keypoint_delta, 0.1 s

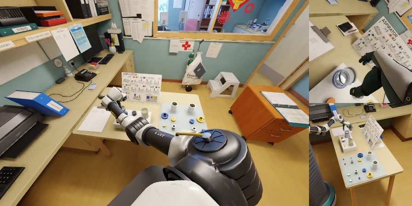R -273 610 594, 2 100 0, -16 0 99, 78, tips 15 0 124, 24 93 126, 6 93 126, -10 41 63, -22 40 57. Base. Head -43 45. Camera 1562, 0 71 70, 100 0 0

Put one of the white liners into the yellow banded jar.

R555488506491500503500500495t500501500i500500500m500500500r500499503l501499503 B500500500
